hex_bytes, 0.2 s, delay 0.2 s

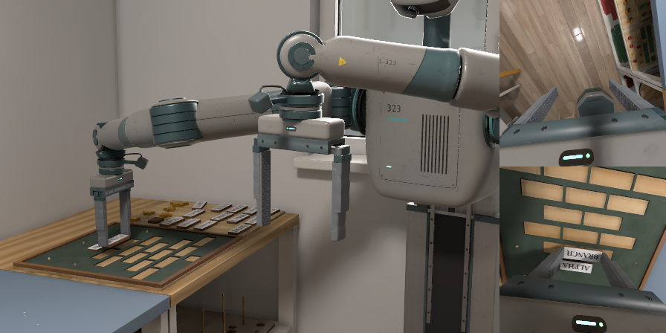R -346 527 1912, 1 100 0, -40 1 -91, 91. L 76 300 1154, 0 100 0, -78 0 62, 128. Camera 572, 0 18 98, 100 0 0

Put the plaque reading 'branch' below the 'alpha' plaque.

80282B8138008008005DD8007FF800800800800000
